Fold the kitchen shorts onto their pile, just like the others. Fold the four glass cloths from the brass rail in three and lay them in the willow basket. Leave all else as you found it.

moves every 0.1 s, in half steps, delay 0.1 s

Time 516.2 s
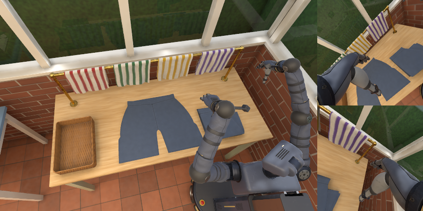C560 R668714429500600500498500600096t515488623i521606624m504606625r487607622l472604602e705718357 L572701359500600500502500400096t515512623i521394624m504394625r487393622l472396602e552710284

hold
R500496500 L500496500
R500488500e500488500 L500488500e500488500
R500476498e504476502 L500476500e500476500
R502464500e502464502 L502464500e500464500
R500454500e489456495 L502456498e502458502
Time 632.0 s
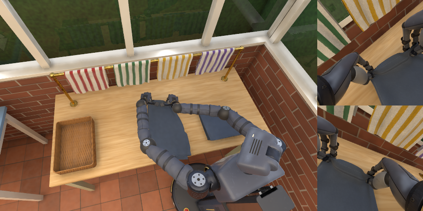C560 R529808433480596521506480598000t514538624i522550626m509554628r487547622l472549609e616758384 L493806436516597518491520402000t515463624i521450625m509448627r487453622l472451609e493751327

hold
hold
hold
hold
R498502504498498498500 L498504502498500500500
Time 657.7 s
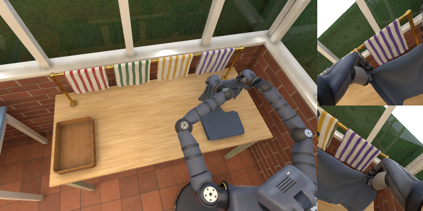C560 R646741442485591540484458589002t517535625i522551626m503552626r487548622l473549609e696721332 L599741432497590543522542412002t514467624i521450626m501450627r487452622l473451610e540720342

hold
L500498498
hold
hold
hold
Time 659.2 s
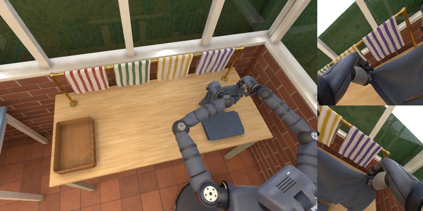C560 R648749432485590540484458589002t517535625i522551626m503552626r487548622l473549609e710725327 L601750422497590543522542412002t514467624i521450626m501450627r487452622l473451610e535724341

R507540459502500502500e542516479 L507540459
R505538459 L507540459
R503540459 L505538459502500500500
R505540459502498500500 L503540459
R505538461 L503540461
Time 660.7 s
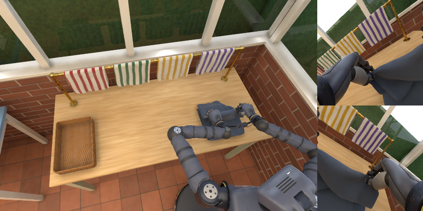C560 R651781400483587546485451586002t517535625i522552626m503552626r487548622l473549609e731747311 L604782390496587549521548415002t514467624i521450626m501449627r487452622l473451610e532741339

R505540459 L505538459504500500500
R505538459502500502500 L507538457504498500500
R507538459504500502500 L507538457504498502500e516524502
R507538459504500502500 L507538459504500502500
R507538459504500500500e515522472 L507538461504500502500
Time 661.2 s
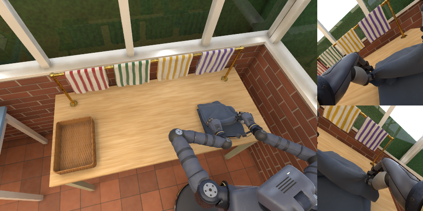C560 R653792389483585549485448584002t517535624i522552626m503552626r487548622l473549609e735756303 L605792379495585552522552417002t514467624i521450626m501449627r487451622l473451610e535748339

R506534463504500500500e511522474 L508534463
R506530467e509518477 L506530467502500502500
R505524475502500502500e508514481 L505522473
R504516481 L502516482
L501508490
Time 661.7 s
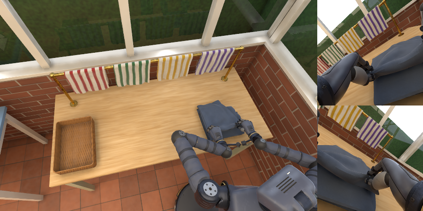C560 R655800380482584552486446583002t517535624i522552626m503552626r487548622l473549609e737760297 L607800370494584554521554419002t514467624i521450626m501449627r487451622l473451610e538754339

hold
hold
hold
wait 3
R500502496 L500500496
R501504492 L501502492
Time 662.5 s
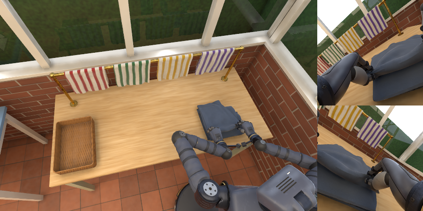C560 R655800380483584552486446583002t517535624i522552626m503552626r487548622l473549609e738760297 L607800369494584554521554418002t514467624i521450626m501449627r487451622l473451610e539755338

R500506486 L501506488
R500508484 L500508484
R502510480 L502510480
R503510477 L503512475
R503510475 L501512476
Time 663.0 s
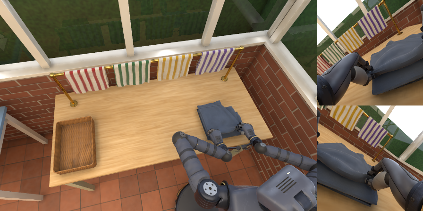C560 R655803375483584552486446583002t517535624i522552626m503552626r487548622l473549609e739762294 L608803364494584554521554418002t514467624i521450626m501449627r487451622l473451610e540758338

R501512476 L503512475
R502512480 L509512477500500498500e492562471
R502510482 L504510479e477598442
R500508486 L494508487500498500500e478574450
R499506490 L493506491e491530477
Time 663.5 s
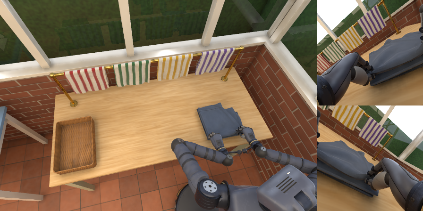C560 R656805370483584552486446583002t517535625i522552626m503552626r487548622l473549609e740763291 L609805360495584554522554418003t514467625i521450626m501449627r487451622l473451610e538772330

L498504496500500502500
R502504498
hold
R500502498
Rt503537482i496476488r500500499l500501500 L498504498500500500500t505462483
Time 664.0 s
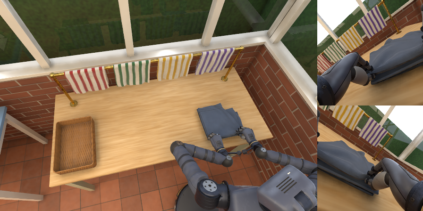C560 R656805370482584552486446583002t517535625i522552626m503552626r487548622l473549609e740763290 L608805359494584554521554419003t514467625i521450626m501449627r487451622l473451610e538773329

R500500498t501526489i498487494m501496496r499506500l498506501 L500502498t504473490i498511495m503506496r500495500l499495500
Rt499502498i499506499m501512499r499516501l498518501 L500500496t502495498i500492500m502489499r500486501l498481501
R502498496t498485500i499520499m501519499r500524500l498524501 L500496496t501513500i500480500m501479500r500479500l499478501
R502496496t498481500i499520499r500517500l501519499 L500496498t500517500i500480499m501480498r500479499l501480499
R500494498t498482501i499518499m500513500r501508499 L500494498t500519500i500480498m501485499r501487499e497510494
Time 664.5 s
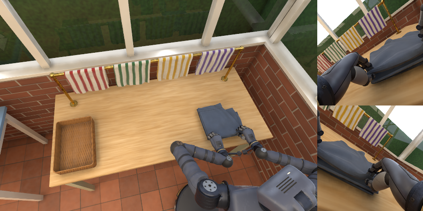C560 R656805369483584552486446583034t515522624i521571625m504571625r487570622l471573610e740763290 L608805359494584554521554419034t515478624i521430626m503428626r487429622l472428610e538773329

R500492498t500493500i500507500m500506500r501505499l502506499 L500494498t500507500i500492499m501494499r500493499l501493499e497516488
Rt500499500i500501500m500502500 L500496498t500501500i500498500m500499500e499514488
R502494498 L502494498i500502501r500499500e499512490
R502496496t500501500 L502494496m500501500e499512492
R500494496r500501500 L502496496e499512492
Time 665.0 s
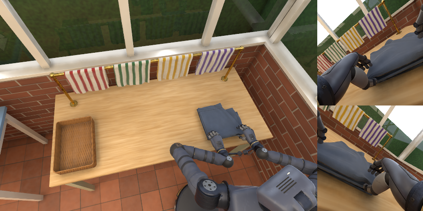C560 R656804368483584552486446583041t515519624i521574625m504574625r488574621l473577609e741762290 L609803358494584554521554419041t515481624i521425626m504426625r487425622l473423609e537777326

R500494498 L500496496e499512490
R502492498 L500494498e499512490
R502486496 L502486496e500520484
R503476494 L499474494e499528476
R507462495 L495462493e500534468
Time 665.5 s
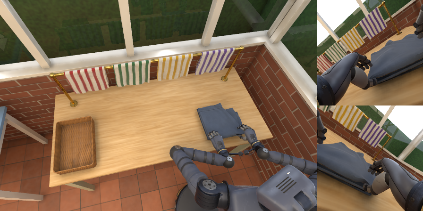C560 R656800367483584552486446583041t515519624i521574625m504574625r488575621l473577609e742761289 L609800357494584554521554419041t515481624i521426626m504426625r488425622l473423609e537782322

R510448499 L491450495e502536466
R511440507 L486440502e503528473
R514436516 L479436509e502520480
R516434530 L474436519e498514484
R515436539 L469438528e498512486
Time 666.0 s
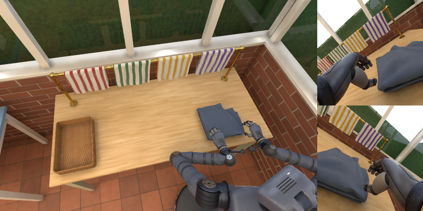C560 R660783372483584552486446583040t515519624i521574625m504574625r488575621l473577609e745751290 L603783359494584554521554419040t515481624i521426626m504426625r488425622l473423609e538788316

R515444544 L466446534e498512486
R515456544 L468456534e500514484
R511468539 L474466531e504514483
R508478529 L481478522e506514485
R504488516 L490490513e505510491
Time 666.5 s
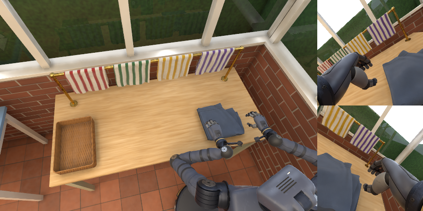C560 R663774381483584551486446583040t515519624i521574625m504574625r488575621l473577609e745745294 L597774367494584554521554418040t515481624i521426626m504426625r488425622l473423609e538792312

hold
hold
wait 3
R500502500 L500502500
hold
hold
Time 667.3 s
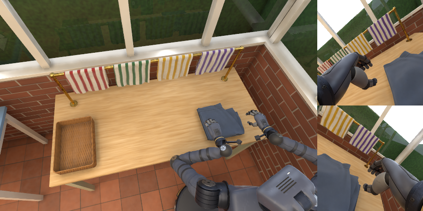C560 R663773382483584552486446583040t515519624i521574625m504574625r488575621l473577609e745745294 L596774367494584554521554419040t515481624i521426626m504426625r488425622l473423609e538792311

hold
B503500502
B513500506
B528500512
B542501519
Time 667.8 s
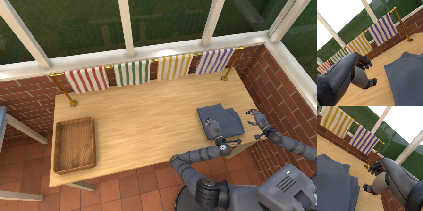C560 R662773389482583552484445582040t515519624i521574625m504574625r488575621l473577609e745745301 L595773374493583555523555420040t515481624i521426626m504426625r488425622l473423609e538792316

B552501525
R497504508 B558502527
R496500500 L498500500 B561502527
B559502525
B553501522
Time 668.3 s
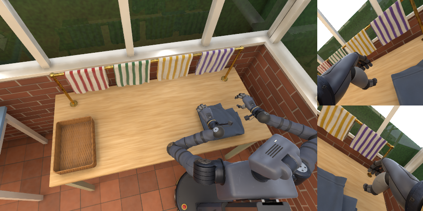C560 R648774425477584549476446581040t515519624i521574625m504574625r488575621l473577609e740745343 L583774403488584553531554422040t515481624i521426626m504426625r488425622l473423609e533792338

B544501518
R502498496 B533501514
R501496494 B518500507
L501496494
R503494492
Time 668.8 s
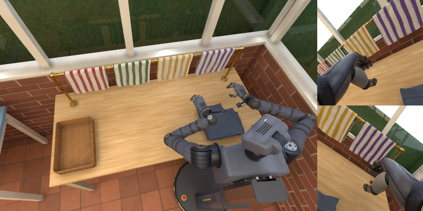C560 R642774438475584548473446580040t515519624i521574625m504574625r488575621l473577609e736745363 L578774414486584552533554423040t515481624i521426626m504426625r488425622l473423609e530792349

hold
hold
hold
hold
hold
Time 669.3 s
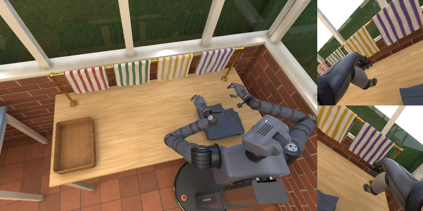C560 R643774437475584548474446580040t515519624i521574625m504574625r488575621l473577609e736745363 L579774413486584553533554423040t515481624i521426626m504426625r488425622l473423609e530792349

hold
hold
hold
R500500504498500504500t500495500i500505500m500505500r500505500l500505500 L500500504502500496500t500505500i500495500m500495500r500495500l500495500
R501500506497502508500 L501502508501498492500
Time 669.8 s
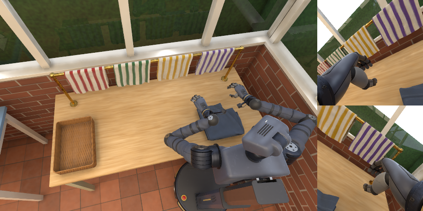C560 R643774438474584548475446580045t515517624i521577625m504577625r488577622l473580609e737745362 L579773414488584553534554423045t515483624i521423626m504423625r488423622l472420610e530793349

R503502510495504513500t500496500 L501504512502498486500t500504500
R501504512494504519500 L502504516504498481500
R504506516491506523500 L502504520505496477500
R504506518489508526500 L505506524507496475500
R504506520489508526500 L505506524507496473500
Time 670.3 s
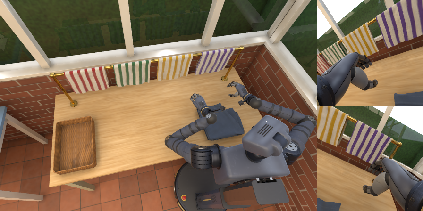C560 R643775441462581544488448585050t515514624i521579625m504579625r488580621l473582609e737748361 L580775418500583556545550426050t515486624i521421626m504421625r488420622l472418609e532795346

R502506520491506525500 L503506524507496473500
R502508520491506525500 L503506524507496473500
R502508520491506527500 L503506524507496473500e503508488
R504508518489508527500 L503506524505496473500
R504506518489508526500 L503506524505496473500
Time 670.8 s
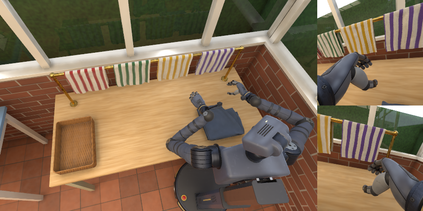C560 R643776446445574540505456589050t515514624i521579625m504579625r488580621l473582609e736752360 L582776425519577561559540430050t515486624i521421626m504421625r488420622l472418609e534798342

R502506520491506525500 L505506524507498471500
R504508520491506525500e496514498 L505508524507496473500
R504506518491508525500e496514498 L505508524507496473500
R502508518491508525500e494518499 L505508524507496473500
R502508518489506527500 L503508524507496473500
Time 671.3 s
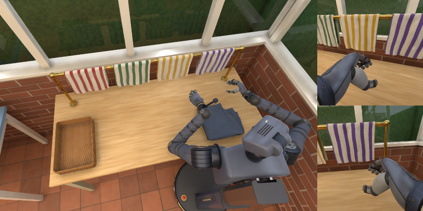C560 R644778451431562537520467592050t515514624i521579625m504579625r488580621l473582609e735757360 L584778432535567566570527434050t515486624i521421626m504421625r488420622l472418609e537801339

R502508518489506527500 L503506526507496473500
R502508520491508525500 L505506524507496473500
R502508520491508525500 L505508524507496473500
R502508518491506525500 L503508524507496473500e513506492
R502508518489508526500 L505508524505496473500
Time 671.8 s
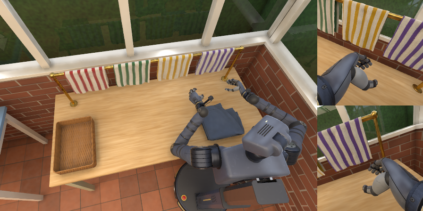C560 R644779456420547537532482593050t515514624i521579625m504579625r488580621l473582609e732763360 L586779439548552571578512438050t515486624i521421626m504421625r488420622l472418609e542804336

R502508518489508527500 L505508524505496473500
R502508518491506527500 L507508523507496473500
R502508518491506525500 L507510523507496471500e508502497
R502498498500500498500 L500498500500500500500
hold
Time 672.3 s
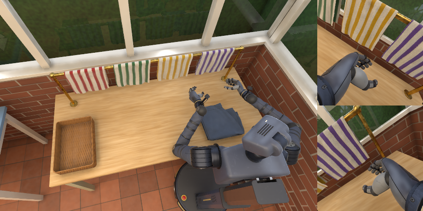C560 R644780459415537537538493592050t515514624i521579625m504579625r488580621l473582609e729767359 L586779443553543573580504440050t515486624i521421626m504421625r488420622l472418609e544805335

hold
L502502500
hold
L500500502
Le481492508
Le467486514
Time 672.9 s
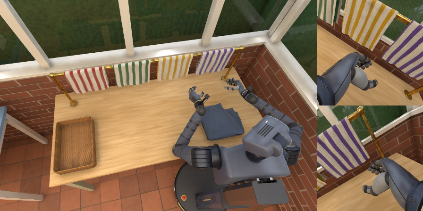C560 R645780459415538537538492592050t515514624i521579625m504579625r488580621l473582609e730767359 L586779443553543573580503440050t515486624i521421626m504421625r488420622l472418609e543804336

R498500502 Le463482513
hold
L500500498
hold
hold
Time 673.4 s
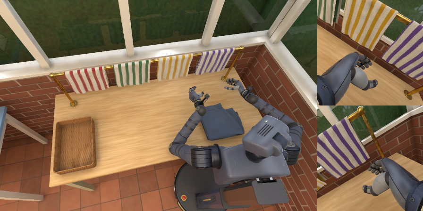C560 R644780459415538537538493592050t515514624i521579625m504579625r488580621l473582609e730766359 L586779443553543573580503440050t515486624i521421626m504421625r488420622l472418609e538802338

hold
L500500500e471484512
Le441464527
Le426450537
L500500500e428444539
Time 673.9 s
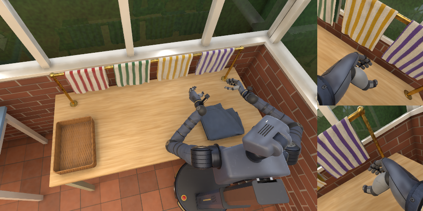C560 R644780459415538537538493592050t515514624i521579625m504579625r488580621l473582609e730766359 L586779443553543573580503440050t515486624i521421626m504421625r488420622l472418609e529796343

Le436438538
Le442434535
Le450432536
Le456432536
Le462430535
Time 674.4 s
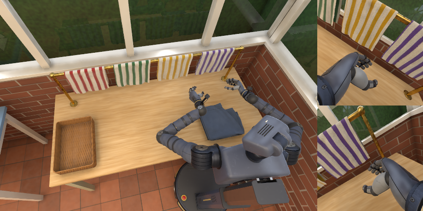C560 R644780459415538537538493592050t515514624i521579625m504579625r488580621l473582609e730766359 L586779443553543573580503440050t515486624i521421626m504421625r488420622l472418609e514778353

Le468428532
Le476428533
Le480430531
Le485430530
Le489430527
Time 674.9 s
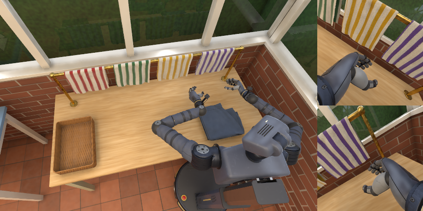C560 R644780459415538537538493592050t515514624i521579625m504579625r488580621l473582609e730766359 L586779443553543573580503440050t515486624i521421626m504421625r488420622l472418609e508760361

L498500500e494450519
Le499478508
hold
hold
hold
R500502500500500504500 L504502500502502496500
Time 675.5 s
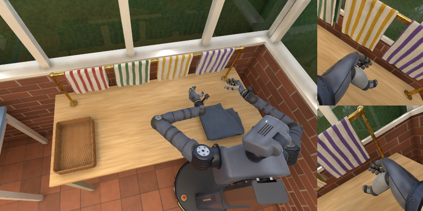C560 R644780459415538537538493592050t515514624i521579625m504579625r488580621l473582609e730766359 L586779443553543573580503440050t515486624i521421626m504421625r488420622l472418609e508753364

R502504500499502508500 L508504501501502492500e501522492
R502504502497504512500 L511506507503504488500e503534488
R501506506496506515500 L513508510504506483500e506540485
R501506512494506519500 L514510516506506479500e508544483
R500508516493506523500 L513512523505506477500e510546481
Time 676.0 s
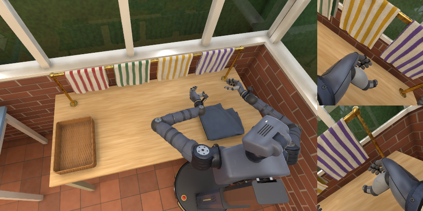C560 R645781460413529540541500591050t515514624i521579625m504579625r488580621l473582609e728771358 L589781445561534572577495437050t515486624i521421626m504421625r488420622l472418609e509762360

R498508520493508523500 L511512527505508475500e514546482
R497510523495508523500 L510512531505508475500e516546484
R497510527495508523500 L508512535505506475500e520544485
R496508531495508525500 L507512539507506475500e525544487
R494508533493508525500 L505510544507506475500e529544488
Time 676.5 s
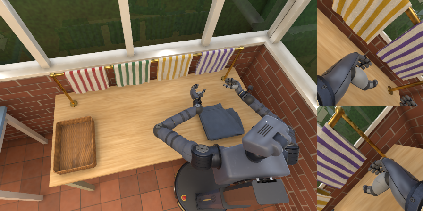C560 R644782467411511545546515588050t515514624i521579625m504579625r488580621l473582609e720779359 L592783454571515569570481431050t515486624i521421626m504421625r488420622l472418609e513774356

R492510535493506523500 L502512546505508477500e531542490
R491508539495508523500 L500510548505508477500e537542491
R491508541494508521500 L498512549505506477500e545544492
R488510550496504515500 L495510555504504483500e551534502
R489504560499502506500 L493508561e550520516
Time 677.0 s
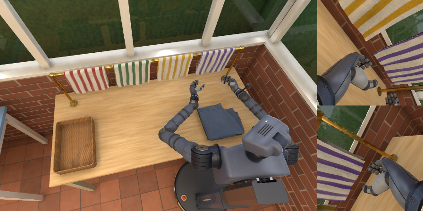C560 R642784477413498549546528584050t515514624i521579625m504579625r488580621l473582609e709782364 L593786466576498564561472426050t515486624i521421626m504421625r488420622l472418609e524784355

R486506564 L492506565e550508526
R486506564 L490504566e548500530
R488502552 L490502554e541496525
R492500535 L494502537e530496518
R496500519 L498500516
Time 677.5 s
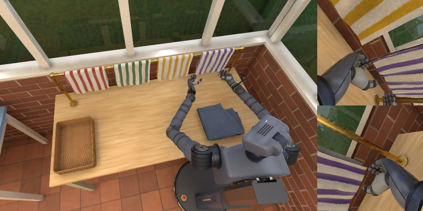C560 R638786493413496549546529584050t515514624i521579625m504579625r488580621l473582609e699774376 L590787482577497564561471426050t515486624i521421626m504421625r488420622l472418609e535785361

L498498504
hold
hold
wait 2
R502498500
hold
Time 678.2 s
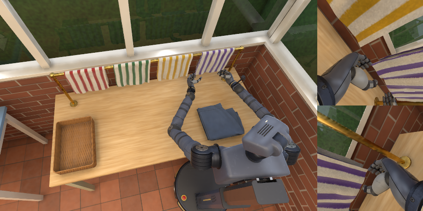C560 R638786494413497549547529584050t515514624i521579625m504579625r488580621l473582609e698773377 L590787483577497564561471426050t515486624i521421626m504421625r488420622l472418609e536784362

hold
hold
R500492500t500506500i500495500m500495500r500495500l500496500 L500492500t500494500i500505500m500505500r500505500l500504500
R500484500 L500484500
R500478498t500506500i500495500m500495500r500495500l500496500 L500478500t500494500i500506500m500505500r500505500l500504500e500498500
R500478498t500504500i500495500m500495500r500495500l500496500 L500478500t500496500i500506500m500505500r500505500l500504500
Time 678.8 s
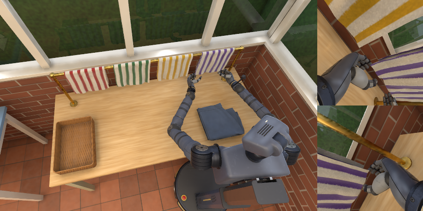C560 R638783494413497550547529584041t515519624i521575625m504575625r488576622l473578609e700772377 L590785483577497564561471426041t515481624i521425626m504425625r488424622l472422609e535784362

R502478500t500504500i500495500m500495500r500495500l500496500 L500480500t500496500i500506500m500505500r500505500l500504500
R500482500i500495500m500495500r500495500l500496500 L500480500t500496500i500506500m500505500r500505500l500504500
R500488500t500504500i500495500m500495500r500495500l500496500 Lt500496500i500506500m500505500r500505500l500504500e502502500
R500496500t500504500i500495500m500495500r500495500l500496500 Lt500496500i500506500m500505500r500505500l500505500
Rt500504500i500495500m500495500r500495500l500495500 Lt500496500i500506500m500505500r500505500l500505500
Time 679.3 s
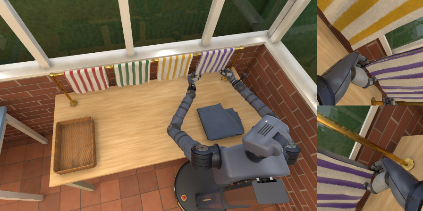C560 R638779494413497550547529584028t515524624i521568625m504567625r488568622l472572609e701770377 L590781483577497564561471426027t515475624i521434626m504433625r488432622l472428609e535783362

Rt500504500i500495500m500495500r500495500l500495500 L500498500t500496500i500506500m500505500r500505500l500505500
Rt500504500i500495500m500495500r500495500l500495500 Lt500495500i500506500m500505500r500505500l500505500
Rt500505500i500495500m500495500r500495500l500495500 Lt500495500i500506500m500505500r500506500l500506500
Rt500504500i500495500m500495500r500495500l500494500 Lt500495500i500507500m500505500r500506500l500506500
Rt500505500i500495500m500495500r500495500l500494500 Lt500495500i500507500m500505500r500506500l500506500
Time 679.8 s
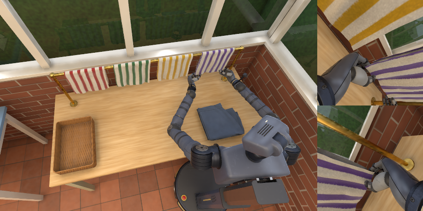C560 R638779494413497549547529584013t515531624i521559626m504559625r488560622l472564609e701771378 L590780483577497564561471426010t515468625i521444626m504441625r488441622l472437609e535783362

Rt500505500i500495500m500495500r500495500l500494500 Lt500495500i500507499m500505500r500506500l500506500
Rt500505500i500494500m500495500r500495500l500494500 Lt500495500i500507498m500505500r500506500l501506500
Rt500505500i500494500m500495500r500495500l500494500 Lt500495500m500505500r500506500l501506500
Rt500505500i500494499m500495500r500495500l500494500 Lt500494500m500506500r500506500l500506500
Rt499505500i500494499m500495500r500495500l500494500 Lt500493499m500506500l500506500
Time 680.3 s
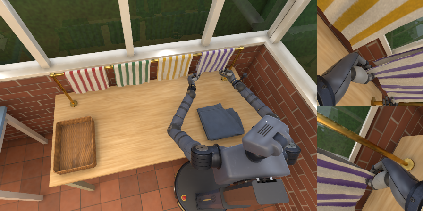C560 R638779494413497549547529584000t516538625i521552626m504551626r488552622l472554610e701771378 L590781483577497564561471426000t515463625i521450626m504449626r487450622l472447610e535783362

Rt499506500m500495500r500495500l501495500 Lt500491499r500503499
Rt500508499 Lt501492498m500502499
Rt500506499i499498500m500498499 Lt502485495i499508497m501503497
Rt501512496i499494498m500496497 Lt502479492i498511496m501506497
Rt502518493i498490496m500494496 Lt502478492i498512496m501506497
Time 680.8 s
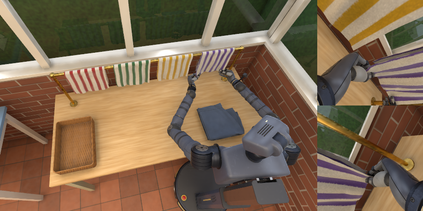C560 R638779494413497549547529584000t514539626i521551626m504550627r488547622l473549610e701771378 L590781483577497564561471426000t514461625i521449626m504451626r487453621l472451610e535783362

Rt503522491i499488495m501492496
Rm501493497
Lt503479492
Li500512495
hold
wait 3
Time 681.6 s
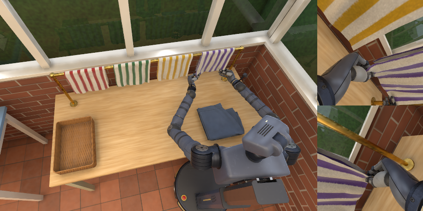C560 R638779494413497549547529584000t515541625i523550626m504548626r488547622l473549610e701771378 L590781483577497564561471426000t514460625i522450626m505451626r487453621l472451610e535783362

hold
R503494488500498500500 L501492488
R505486473500496498500 L503484473500498502500
R509474459501492494500 L507472457501496506500
R512464446503488492500 L509462444499496510500
R512454436503486490500 L508450437499496510500e467502480
